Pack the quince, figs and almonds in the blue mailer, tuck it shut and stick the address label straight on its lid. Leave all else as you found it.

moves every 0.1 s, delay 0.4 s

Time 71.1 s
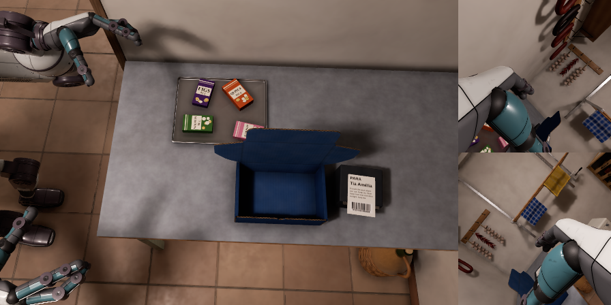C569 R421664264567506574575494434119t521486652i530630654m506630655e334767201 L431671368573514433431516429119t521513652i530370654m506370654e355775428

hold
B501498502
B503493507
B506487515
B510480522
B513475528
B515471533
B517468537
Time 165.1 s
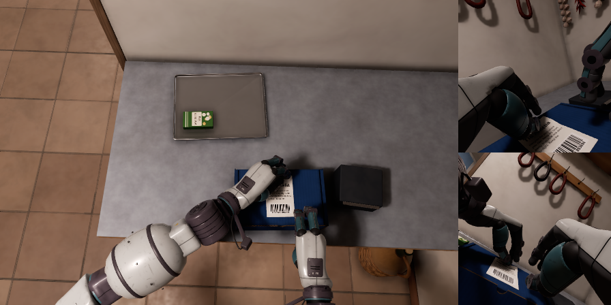C569 R547723285501567575501425567017t521539653i530576654m506577655e646734171 L536733313562572530465560428003t519452652i530429654m506428654e399730216

R500501501 L500508480499494497500t500520504e504528486
L500508482499495498500t500520504e504525487
L500507490499496499500t499521504
Lt499521504
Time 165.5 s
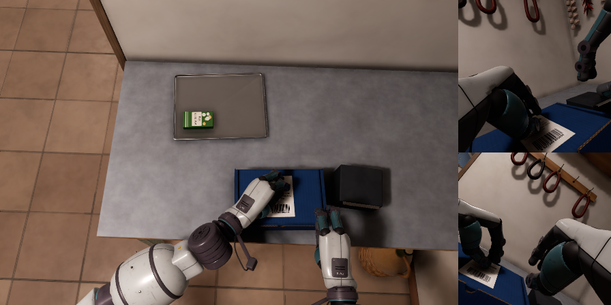C569 R557719284501567574501426567017t521540653i530576654m506577655e652728165 L535733304562570537475561425003t519452652i530429654m506428654e399744210

Lt498521503
hold
Lt497521503
hold
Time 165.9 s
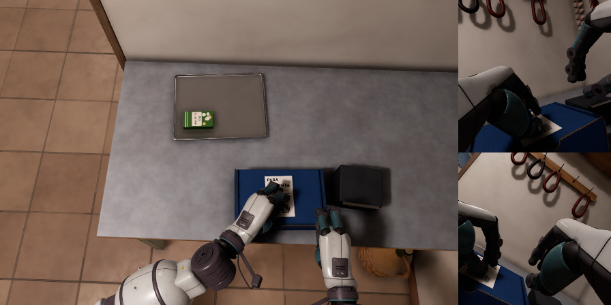C569 R557719284501567574501426567017t521540653i530576654m506577655e652728165 L535733298561567541483562424004t522453653i530429654m506428654e400752206

L501507499
R501502501
hold
Lt496521503
R500500501
hold
R503499501t500496500i500504500m500503499 L501507497t496526503i500495500m500496500
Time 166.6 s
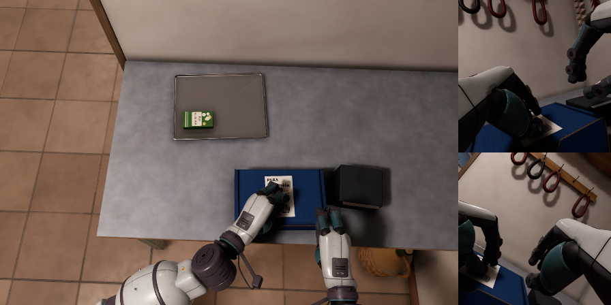C569 R557719284501567574501426567017t521540653i530576654m506577655e652729165 L535733298561567541483562423005t522454653i530429654m506428654e401753206

R509497501t500493500i500507500m500507499 L502506492t496531502i500492500m500492500
R515494500t500490500i500510500m500510500 L502506489499498501500t496537501i500489500m500489500
R521492500t500489500i500511500m500511500 L502506489t496540500i500489500m500489500
R527490501t500488500i500511500m500511500e515481481 L502503491t496544499i500489500m500489500
R530488501t500488500i500511500m500511500 L501497496499499500500t496544498i500489500m500489500
R529487501t500491500i500508500m500509500 L496489499500498500500t497544497i500489500m500488500
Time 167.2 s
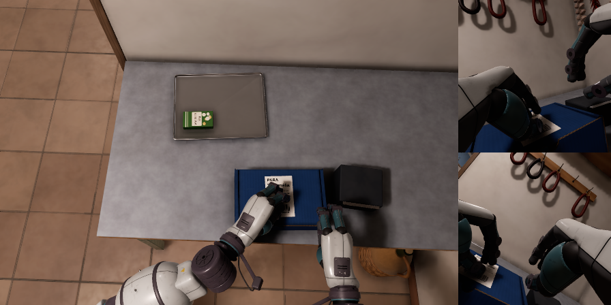C569 R559718285501567574501426567022t521537653i530580654m506579654e653728163 L535732296561567541483562424012t522457653i530425654m506425654e400753205

R526489501i500505500 L489481499501497500500t499534497i500491500m500491500e493491502
R521491501 L478478499503495500500t499522497i500494500
R515492500 L468478499506493500500t500510498
R508496499 L465481499507492500500t499487502m500499500
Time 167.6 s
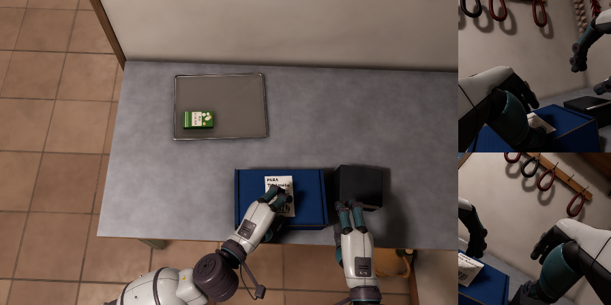C569 R570714284501567574501426567050t521523653i530593654m506593654e659721156 L535730293560567543485562423046t523477653i530411654m506411654e401754205

R504498500 L467483499506493499500t499478503e482502489
L473487500505494499500t499479503e484501491
L480491500504495500500t500484501
L488494500
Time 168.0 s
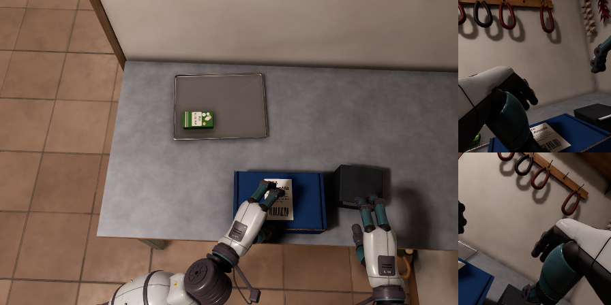C569 R579710285501567574501426567060t521518653i530598654m506598654e663715149 L527721293557565550490566425087t522510650i530402654m506402654e397752204

L495497500501498500500
hold
Lt500499500
hold
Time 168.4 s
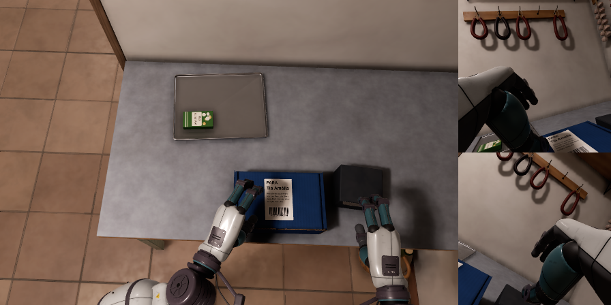C569 R580709285501567574501426567060t521518653i530598654m506598654e663715149 L514715292553561560497571430066t521488653i530402654m506402654e390753200

L504501504500501500500
L510503510499503501500
L519506518497505501500
L527507526496506501500e517486518
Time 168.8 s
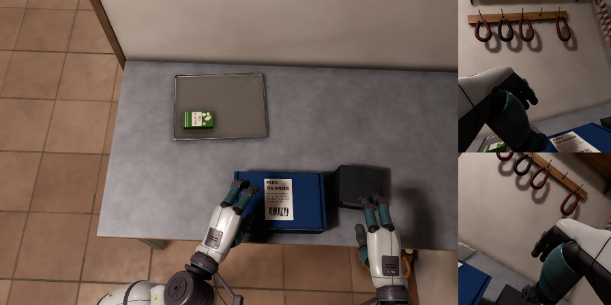C569 R580709285501567574501426567060t521518653i530598654m506598654e663715149 L513714292552560561499572430061t521483653i530402654m506402654e390753199

L532509531496507501500e521482522
L533509533496508501500
L534510533495509501500
L534509533495509501500
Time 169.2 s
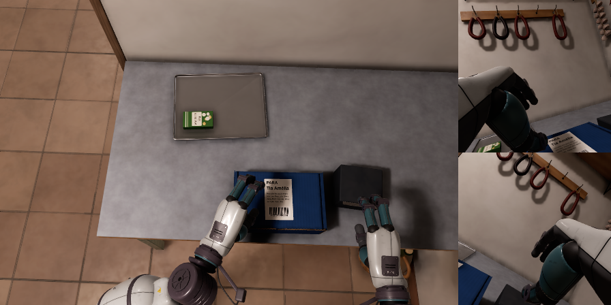C569 R580709285501567574501426567060t521518653i530598654m506598654e663715149 L517715297553562558495570429060t521483653i530402654m506402654e393751202

L530510529496507501500
R500500500500499500500 L524513522497505500500
L515514514498503500500
L506514507499502500500
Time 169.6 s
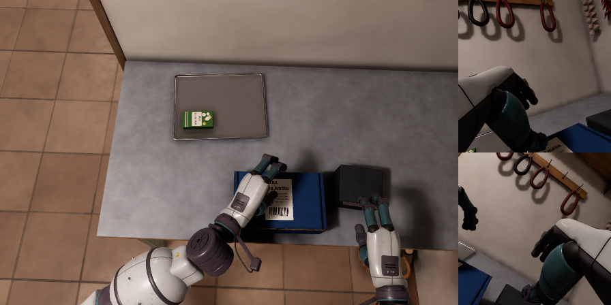C569 R580709285501567574501426567060t521518653i530598654m506598654e663715149 L532720310558566547485565426060t521483653i530402654m506402654e403743212

L501513502e500503499
L500513500e499506497
L500510500e500506497
Le501505498
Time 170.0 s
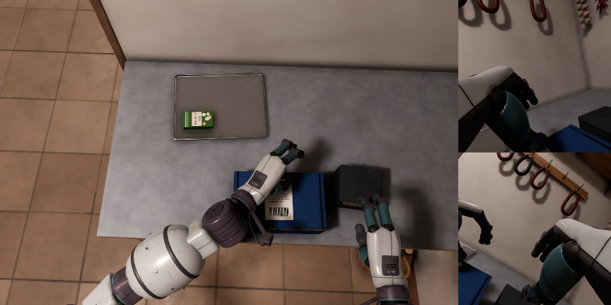C569 R580709285501567574501426567060t521518653i530598654m506598654e663715149 L543725320561569538478561424060t521483653i530402654m506402654e411737219

Lt498505500
L502507502t498507501
hold
L501500501t497512501i500497500m500497500
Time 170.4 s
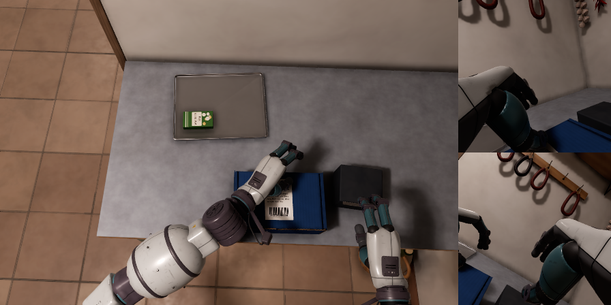C569 R580709284501567574501426567060t521518653i530598654m506598654e663715149 L542729320562569537478561424056t523478653i530402654m506402654e411738218

L500488501t497517500i500494500m500494500
L490477498502498500500t497520499i500493500m500493500e492492500
L473470492504496499500t499511499e479496494
L459471487505494499500t501500500e469502488
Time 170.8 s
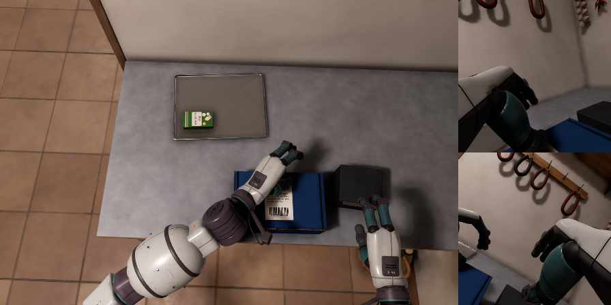C569 R580709285501567574501426567060t521518653i530598654m506598654e663715149 L542729320562569537478561424055t523477653i530402654m506402654e411738218

L453477486505493499500t501495500e466506484
L452479487505493499500
L453481487505494500500t501497500
L460483488505495500500
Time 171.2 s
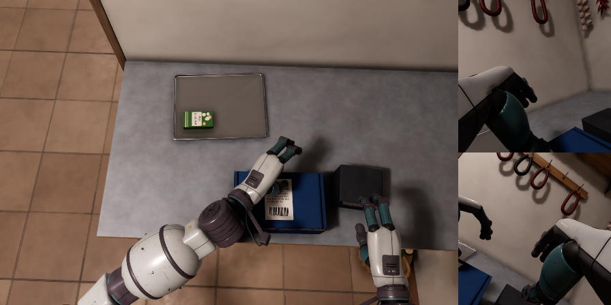C569 R580709285501567574501426567060t521518653i530598654m506598654e663714149 L538720319560568541480563425080t520496653i530395655m506395654e407736217

L469487491504496500500
L482492495502497500500e487499492
L493498498
L499500500
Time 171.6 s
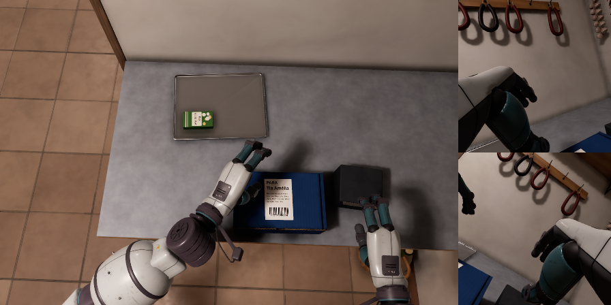C569 R580709285501567574501426567060t521518653i530598654m506598654e663715149 L517710313556564552488569428076t521491653i530395654m506394654e393738210

hold
hold
hold
hold
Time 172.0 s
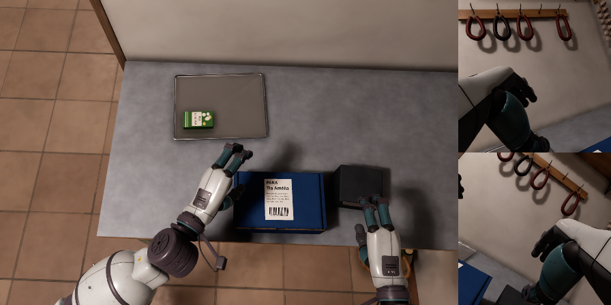C569 R580709285501567574501426567060t521518653i530598654m506598654e663714149 L508706310554562557491572431075t522490653i530395654m506394654e386739206

hold
hold
hold
hold
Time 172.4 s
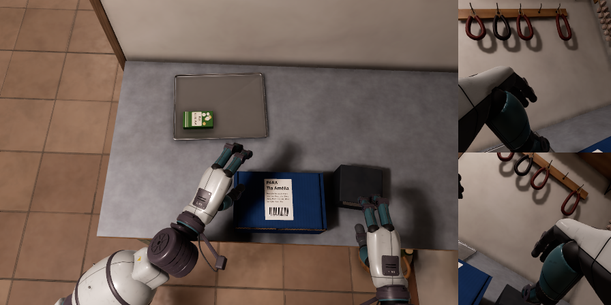C569 R580709285501567574501426567060t521518653i530598654m506598654e663714149 L508707311554562557491571431075t522490653i530395654m506394654e386739206

hold
hold
hold
hold
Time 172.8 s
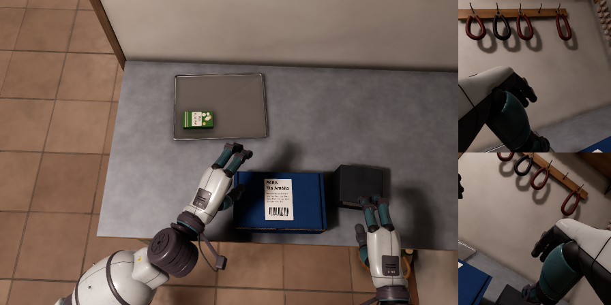C569 R580709285501567574501426567060t521518653i530598654m506598654e663714149 L508707311554562557491571430075t522490653i530395654m506394654e386739206

done
